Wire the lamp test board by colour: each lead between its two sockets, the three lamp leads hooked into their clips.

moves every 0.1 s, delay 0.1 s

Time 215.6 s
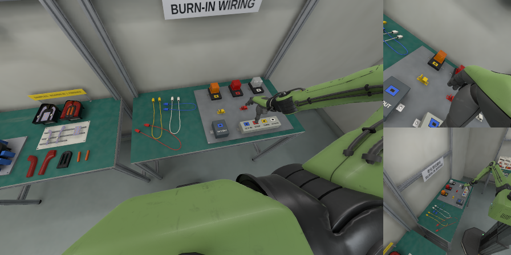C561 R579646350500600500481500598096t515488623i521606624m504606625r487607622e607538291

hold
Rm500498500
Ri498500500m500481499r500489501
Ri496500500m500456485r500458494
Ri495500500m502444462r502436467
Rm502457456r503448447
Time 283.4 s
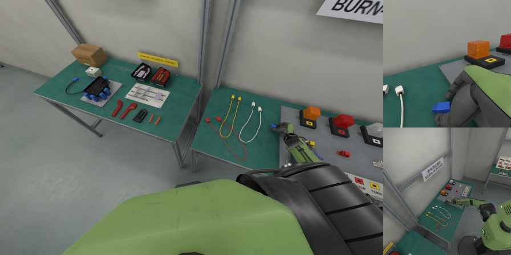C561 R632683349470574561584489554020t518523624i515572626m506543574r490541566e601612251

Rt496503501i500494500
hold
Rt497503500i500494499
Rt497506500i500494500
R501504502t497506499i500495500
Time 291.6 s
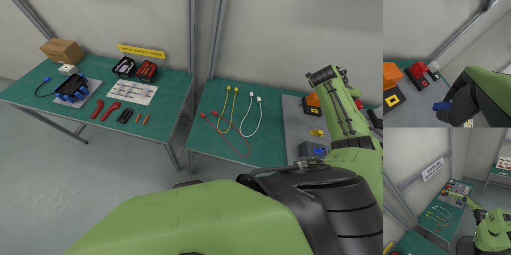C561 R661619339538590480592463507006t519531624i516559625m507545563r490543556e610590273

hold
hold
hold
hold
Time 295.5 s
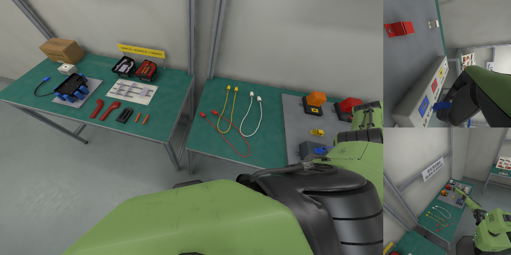C561 R686637280491566426598491481006t519531625i516559626m507545563r490543556e610586276

R499509500501499500500
hold
R500500500
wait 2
R500501500
R500503500
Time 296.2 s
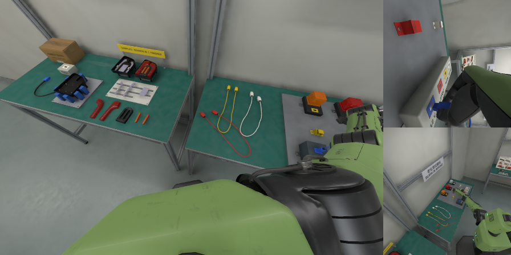C561 R686640280492567426598492482006t519531625i516559626m507545563r490543556e610587276

R500504500501499500500
R500504500
R500503500
R500503500
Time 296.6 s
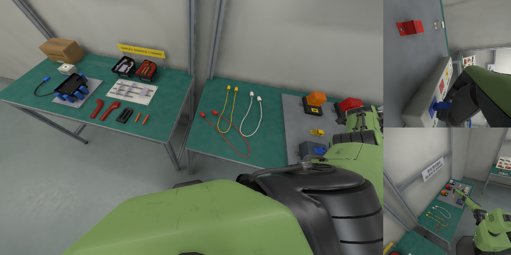C561 R686641280493568427598492482006t519531625i516559626m507545563r490543556e609587276

R500503499i502490497
R499504499t500511497i502488496
Rt501513496i502486495
Rt501515496i502485494
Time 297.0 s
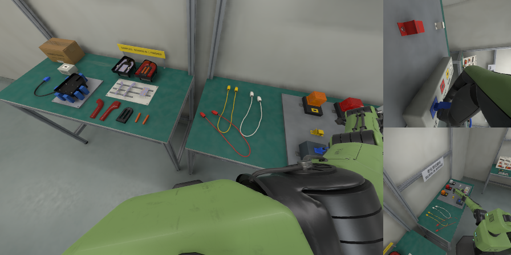C561 R686642280493568427598492483006t518531625i516559626m507545563r490543556e609588276

Rt502516495i503483493
Rt502518494i503482492
Rt503522492i504479491
R500502499t503527489i505475488
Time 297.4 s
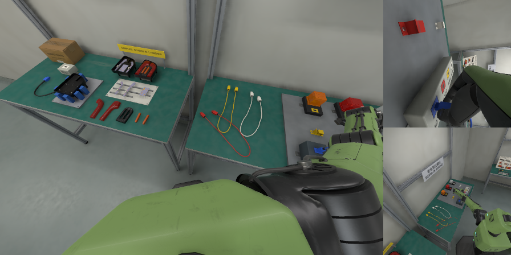C561 R686642280493568427598492483006t518531624i516558625m507545563r490543556e609588276

Ri505474488
R500503499t503527489
hold
R501504499
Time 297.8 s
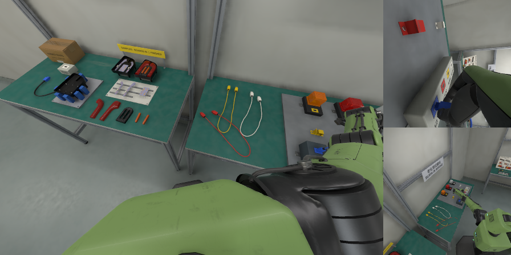C561 R686642280493568427598492483005t518532624i516558625m507545563r490543556e610588276

R501504500500499500500
R501504499
R502505498
R501505498
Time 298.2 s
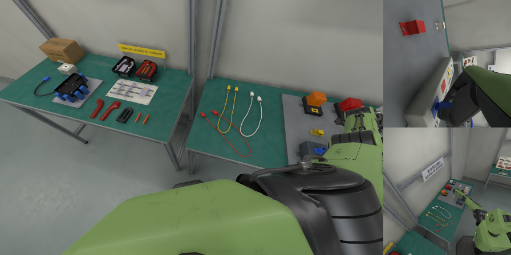C561 R686642280493568427598492483005t518532624i516558625m507545563r490543556e610588276

hold
R501505498500500500500
hold
hold
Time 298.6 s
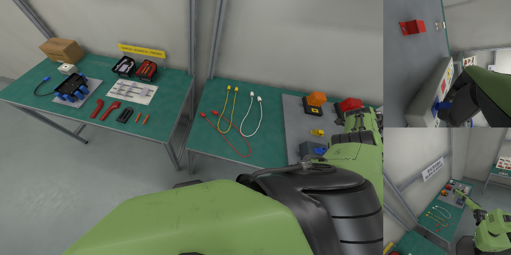C561 R687642280493568427598491483005t518531624i516558625m507545563r490543556e610588276

R501504499t505525491i505476489
R500502500t504523492i504478491
R500501500t504521492i504479491
R500500499499501500500t503520493i503480492
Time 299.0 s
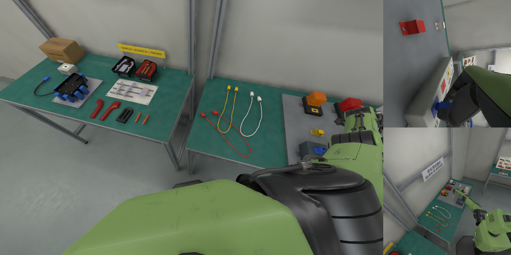C561 R686642280493568427598492483005t518531624i516558625m507545563r490543556e610588276

R500497499i503481492
R500494500499501500500t503519494
R500495500i503482493
R500497500t499512497i502487496
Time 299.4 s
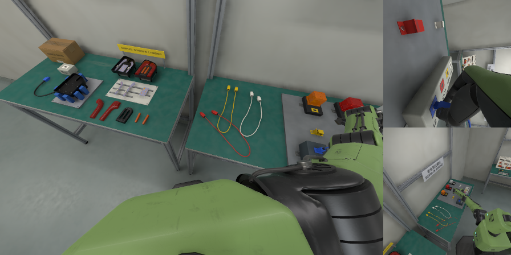C561 R686641280492567426598492482005t522532624i516558625m507545563r490543556e609587276

Rt496507498i501492497
hold
hold
hold
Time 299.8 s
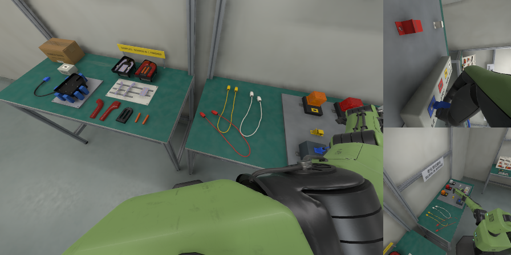C561 R686641280492567426598492482006t519530624i516559625m507545563r490543556e610587276

hold
R500499500499499503500
R500499500499498505500
R500500501499497506500
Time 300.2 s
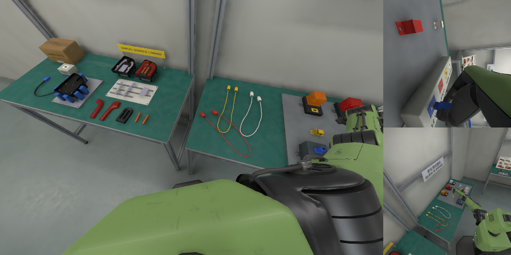C561 R686640280491566426598494483006t519530624i516559625m507545563r490543556e610587277

R500500501499497506500
R500500501499497505500
R500499500498497505500
R500499501499497505500
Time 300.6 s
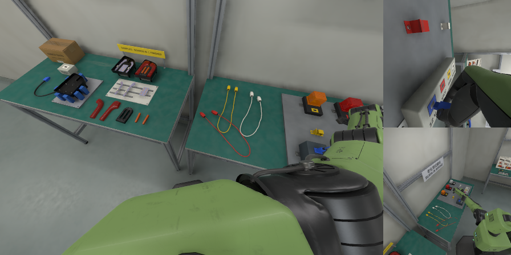C561 R686640280489564424599501487006t519530624i516559625m507545563r490543556e609586278

R500499501499497505500
R500500500
hold
hold
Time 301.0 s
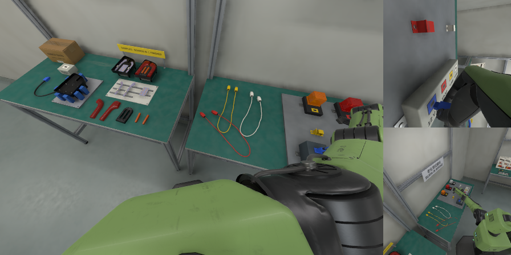C561 R686640280488563423599506490006t519530624i516559625m507545563r490543556e609585279

hold
R500502500500499500500
R500503500
R500504500501499500500
R500504500
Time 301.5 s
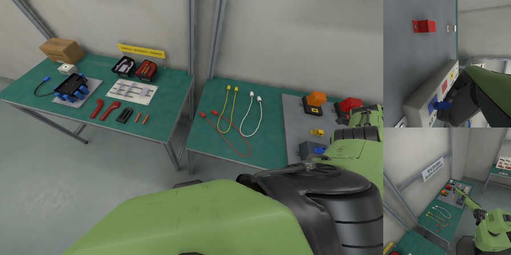C561 R686641280489563423599507491006t519530624i516559625m507545563r490543556e609585279

R500503500
R500503500
R499503500
R499503500t501509498
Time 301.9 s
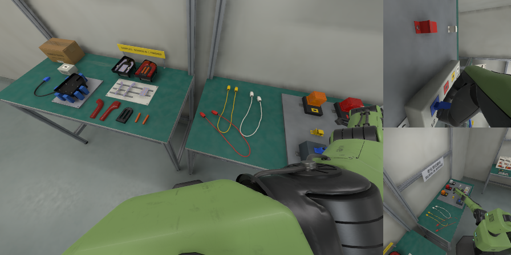C561 R686642280490564424599506492006t518531624i516559625m507545563r490543556e609586279

R499503500t502511497i502489496
Rt502513497i502487496
Rt502514496i503485495
Rt502516495i503483494
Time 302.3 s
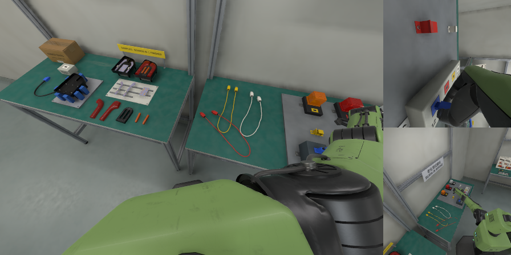C561 R686642281490564424599506492006t518532624i516559625m507545563r490543556e609586279

Rt502520493i504478491
R499503499t503525490i505473487
R499504499t503526490i505472487
hold
